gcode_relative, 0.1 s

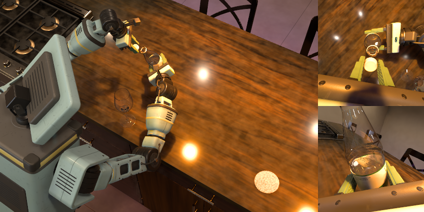R 714 -78 1040, 68 72 -14, 69 -55 48, 59. L 642 -27 1170, 33 -27 -91, -83 -54 -15, 30. Camera -327 -913 2600, 44 36 -82, 56 -83 -6

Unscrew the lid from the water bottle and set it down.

T1 G91 G1 X0.0 Y0.0 Z0.0 A0.0 B0.0 C0.0 S53.3
T2 G91 G1 X-4.3 Y10.1 Z-20.4 A1.8 B2.2 C0.3 S24.4
